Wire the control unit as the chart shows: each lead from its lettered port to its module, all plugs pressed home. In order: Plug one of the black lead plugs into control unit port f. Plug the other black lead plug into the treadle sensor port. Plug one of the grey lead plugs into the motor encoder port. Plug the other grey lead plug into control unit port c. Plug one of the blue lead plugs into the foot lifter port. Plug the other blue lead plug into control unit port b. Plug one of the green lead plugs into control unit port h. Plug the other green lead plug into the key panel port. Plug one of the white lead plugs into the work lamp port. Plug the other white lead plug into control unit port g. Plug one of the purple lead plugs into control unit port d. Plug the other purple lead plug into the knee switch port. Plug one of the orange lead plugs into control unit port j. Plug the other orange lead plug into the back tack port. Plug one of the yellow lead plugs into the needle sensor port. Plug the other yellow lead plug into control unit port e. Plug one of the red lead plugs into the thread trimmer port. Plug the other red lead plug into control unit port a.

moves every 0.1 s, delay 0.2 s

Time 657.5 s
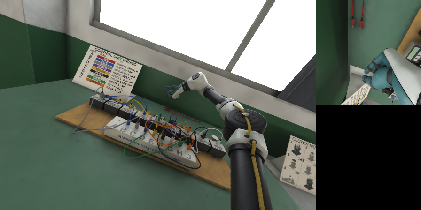C524 R532545420424517563519598496000t515537624i516556626m507544574r490541566l478539560e578526313 E448510

hold
hold
R500499499502498497500
R501501502504496494500
R501504504506494491500
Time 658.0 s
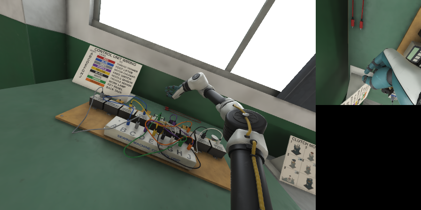C524 R532546421424517563519598497000t515537624i516556626m507544574r490541566l478539560e577526313 E448510

R502507506507493489500
R504510507508492487500
R507513507508491485500
R511516507508491484500
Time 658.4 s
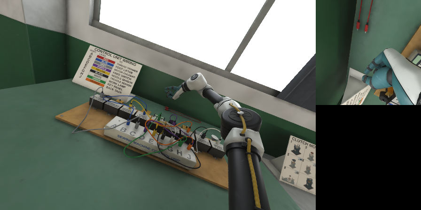C524 R533548423422522558531595506000t515537624i516556626m507544574r490541566l478539560e574527315 E448510

R515517506508492485500
R517516506509492485500
R518513505509491486500
R516510504510490486500
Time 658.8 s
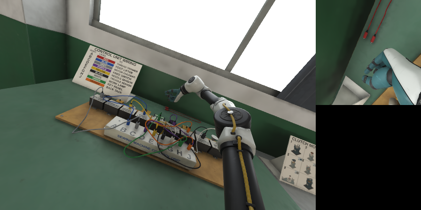C524 R538556427421533551549585521000t515537624i516556626m507544574r490541566l478539560e573529316 E448510

R515508503510490486500
R514505503510491487500
R513504502510491487500
R512504502510490487500
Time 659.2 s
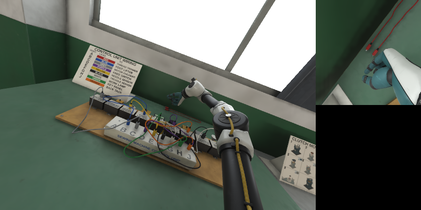C524 R545562430422544544561568541000t515537624i516556626m507544574r490541566l478539560e574532317 E448510

R512504502510490486500
R512504502510490486500
R511504501510490486500
R511504501509491486500
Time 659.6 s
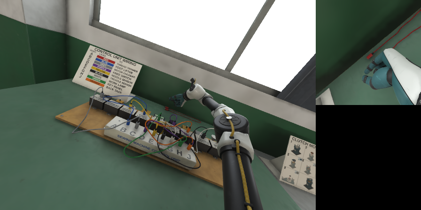C524 R549564431425552540565551556000t515537624i516556626m507544574r490541566l478539560e576534316 E448510

R511505501509491486500
R510507501509491485500
R510509500509491485500
R510510500508491486500
